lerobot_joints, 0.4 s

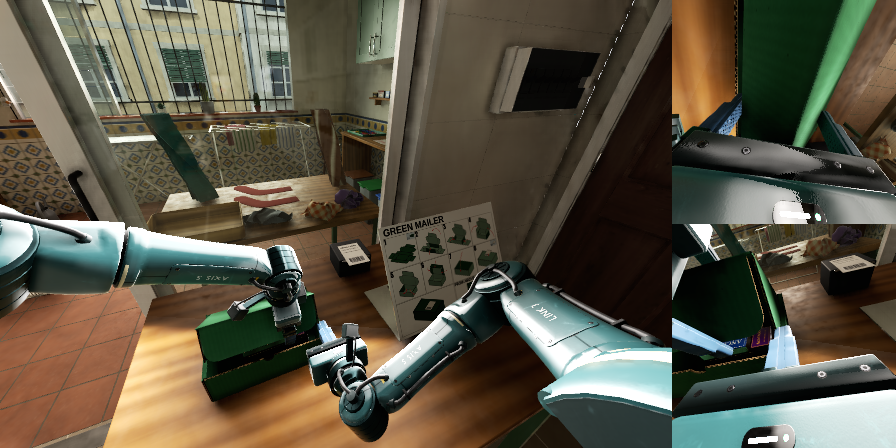R joints 65 39 -118 119 -26 -89 115, 463 -142 96, 97 -1 -26, -1 -100 1, 0. L joints 104 -6 -124 80 -90 56 -3, 505 -65 126, 34 0 -94, 94 -1 34, 101. Torso joints 409. Base. Camera 109 -33 583, 81 -33 -49, -37 -93 0
{"right_j1.pos": 64.5, "right_j2.pos": 38.5, "right_j3.pos": -118.1, "right_j4.pos": 118.8, "right_j5.pos": -26.3, "right_j6.pos": -88.7, "right_j7.pos": 114.7, "right_grip.pos": 0, "left_j1.pos": 104.0, "left_j2.pos": -5.6, "left_j3.pos": -124.2, "left_j4.pos": 79.9, "left_j5.pos": -90.1, "left_j6.pos": 55.7, "left_j7.pos": -3.3, "left_grip.pos": 92, "t1.pos": 408.7, "forward.pos": 0.0, "left.pos": 0.0, "turn_left.pos": 0.0}

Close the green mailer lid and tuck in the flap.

{"right_j1.pos": 64.6, "right_j2.pos": 38.7, "right_j3.pos": -118.0, "right_j4.pos": 118.2, "right_j5.pos": -24.2, "right_j6.pos": -86.9, "right_j7.pos": 114.8, "right_grip.pos": 0, "left_j1.pos": 94.3, "left_j2.pos": -6.3, "left_j3.pos": -117.2, "left_j4.pos": 62.6, "left_j5.pos": -71.3, "left_j6.pos": 68.6, "left_j7.pos": -27.4, "left_grip.pos": 100, "t1.pos": 406.6, "forward.pos": 0.0, "left.pos": -0.1, "turn_left.pos": 0.0}
